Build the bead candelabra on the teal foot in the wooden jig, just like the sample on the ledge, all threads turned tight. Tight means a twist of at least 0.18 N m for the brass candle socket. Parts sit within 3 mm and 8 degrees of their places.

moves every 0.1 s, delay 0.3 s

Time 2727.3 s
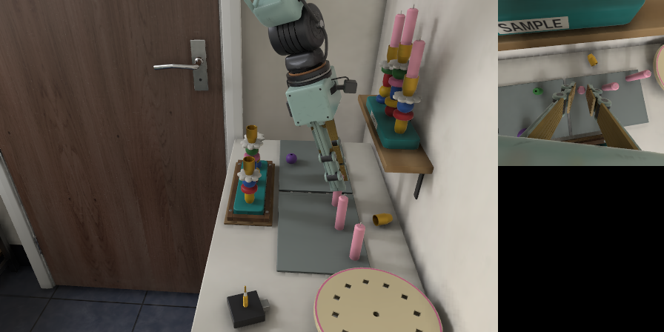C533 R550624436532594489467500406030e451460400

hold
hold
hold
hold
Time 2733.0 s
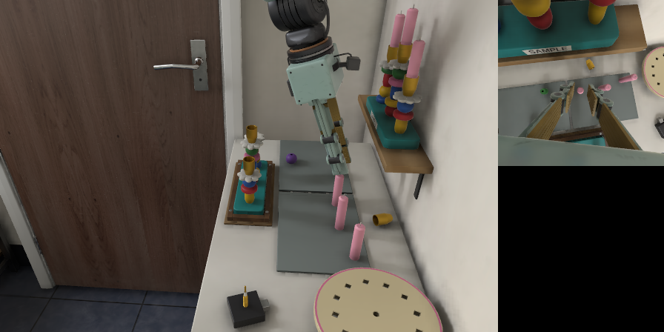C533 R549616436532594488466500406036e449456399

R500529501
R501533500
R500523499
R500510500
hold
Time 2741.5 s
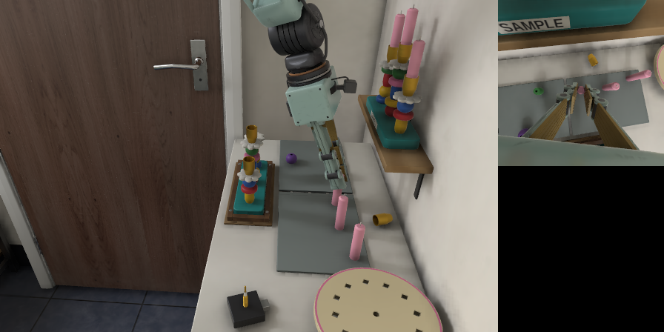C533 R550628436532594488466500406019e453464401

hold
hold
hold
hold
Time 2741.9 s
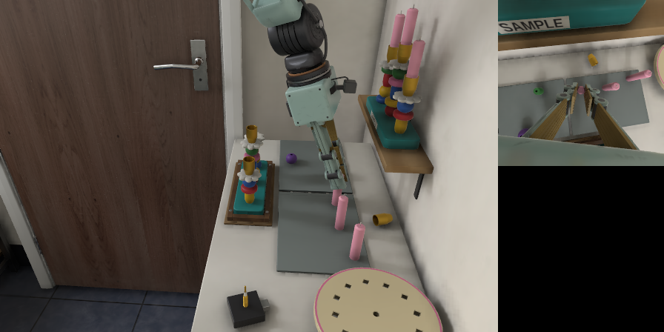C533 R549628436532594489466500406026e453464401

hold
hold
hold
hold
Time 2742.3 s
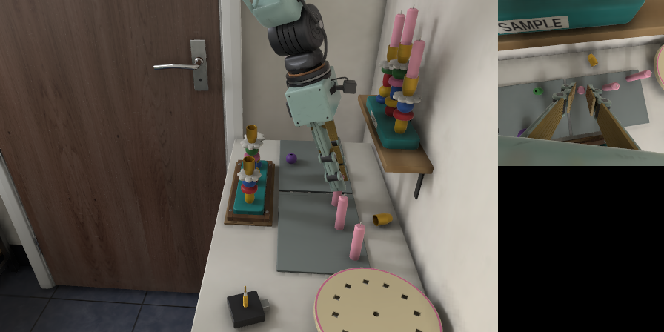C533 R549628436533594489466500406030e453464401

R500483500
R500468500500500500506
R499467500
R500481501500500501500
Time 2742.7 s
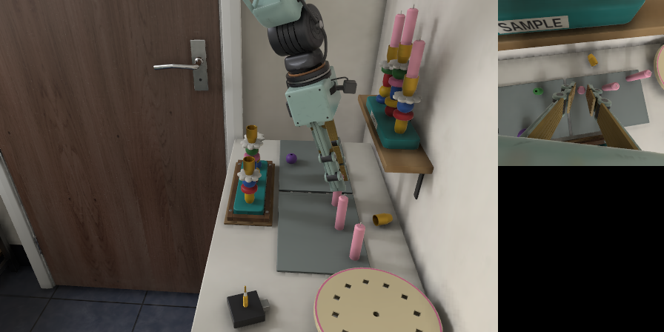C533 R550626436533594489467500406030e452462401

R501493500
hold
hold
hold
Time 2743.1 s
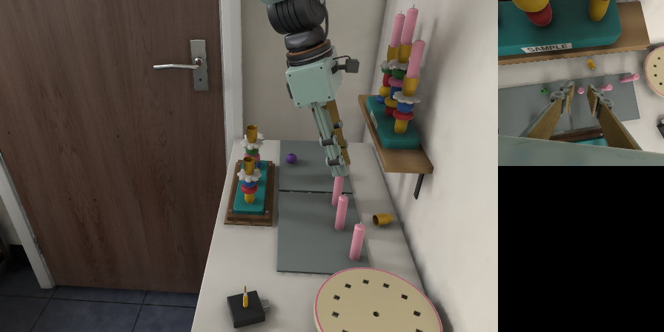C533 R549616436532594489467500406036e449456399

hold
hold
R500515500
R500530500
R500533500
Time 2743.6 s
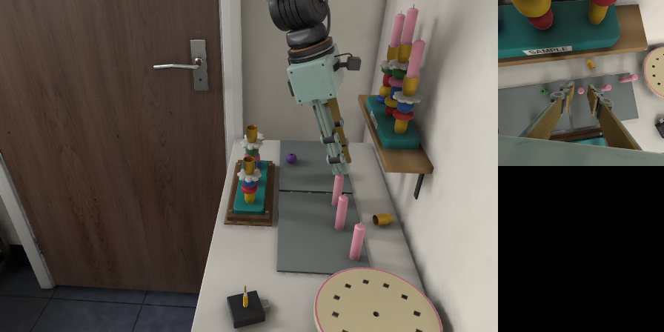C533 R550616436532594489467500406036e449457399

R499522500
R499509500
R500505500
hold
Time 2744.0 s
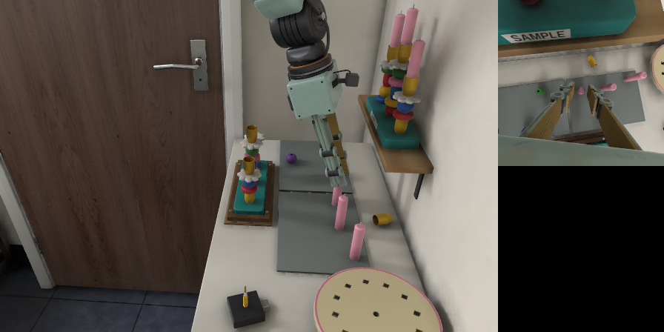C533 R550627436532594489466500406036e453463401

R500500500500500500478
hold
hold
hold
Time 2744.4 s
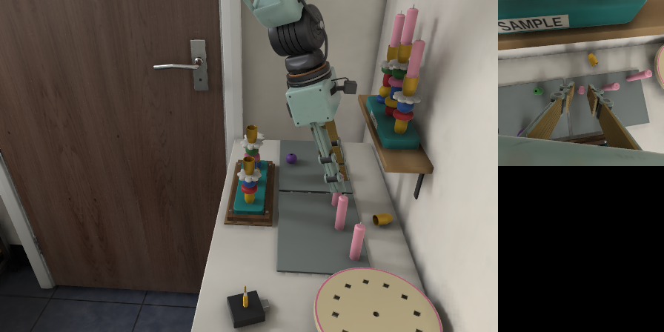C533 R550628436532594489467500406036e453464401

hold
hold
hold
R500500500500500500493
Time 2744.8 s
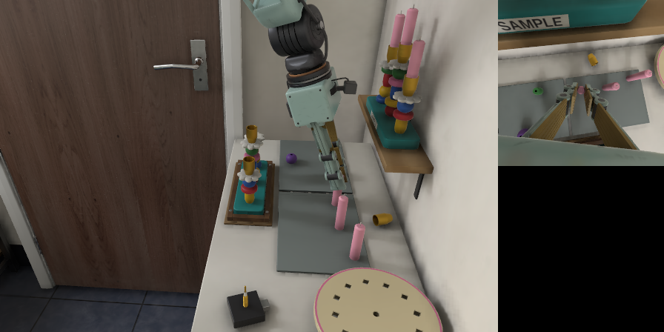C533 R549628436532594489467500406018e453464401

R500500500500500500504
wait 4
R500490500
R500484500
R499490500
R501505500
R501511500
R500510500
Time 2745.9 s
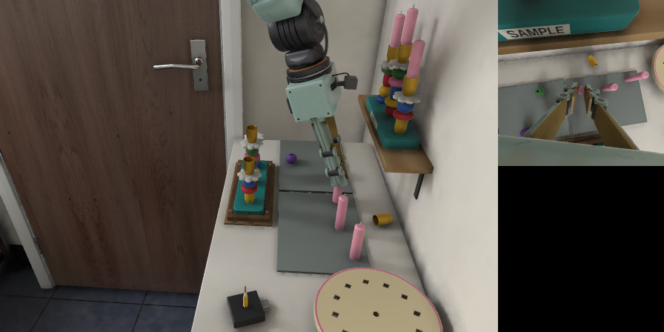C533 R549624436532594489467500406018e451461400

R500506500
R500503500
hold
hold
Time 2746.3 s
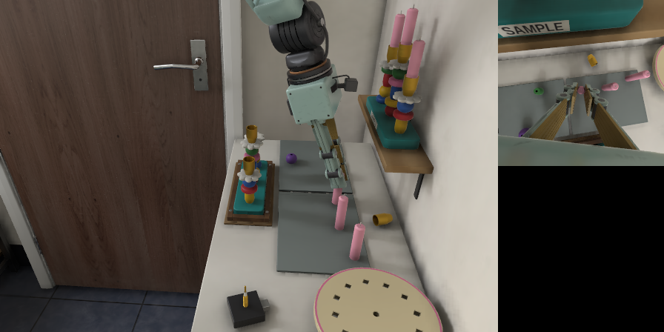C533 R550628436532594489467500406018e453464401

R500500500500500500511
hold
hold
hold
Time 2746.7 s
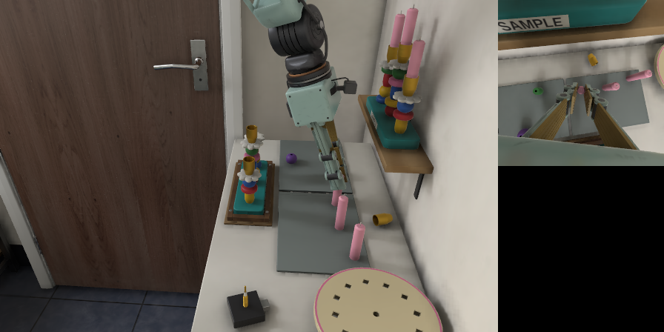C533 R550628436532594489467500406022e453464401

hold
hold
hold
hold
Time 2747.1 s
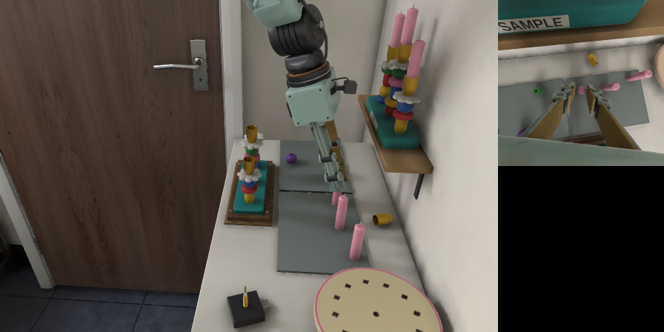C533 R550628436532594489467500406030e453464401

hold
hold
R500483500
R500468500500500500506
R499466500
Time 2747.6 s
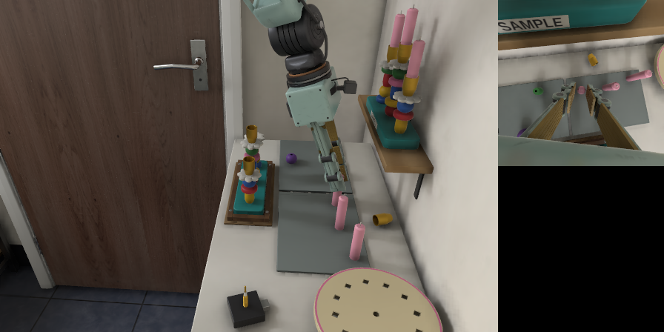C533 R550628436532594489467500406030e453464401

R500480500
R500493500
hold
R501500500
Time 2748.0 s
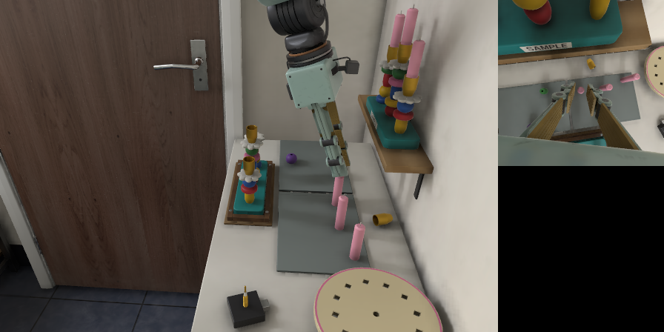C533 R549617436532594489467500406036e449457399

hold
R500499500
hold
hold
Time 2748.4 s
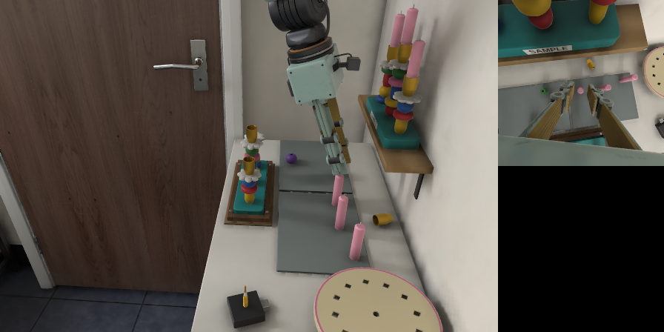C533 R549616436532594489467500406036e449457399

hold
R500516500
R500530500
R501533500
R500522499
R500510500
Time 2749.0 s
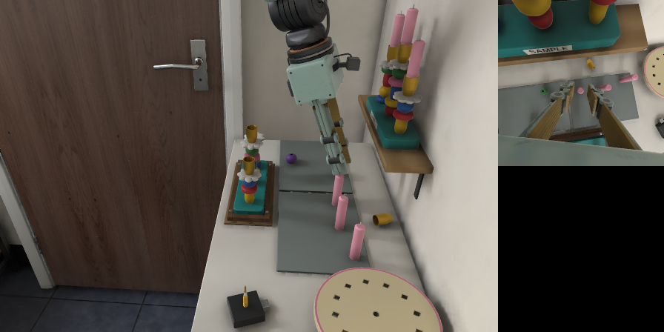C533 R549620436532594489467500406036e451460400

hold
hold
R500500500500500500478
hold
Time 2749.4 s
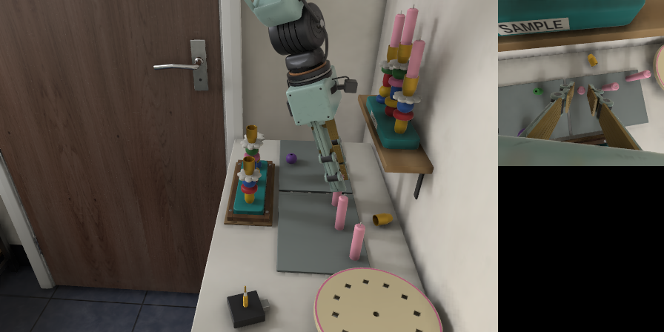C533 R550628436532594488467500406036e453464401

hold
hold
hold
hold
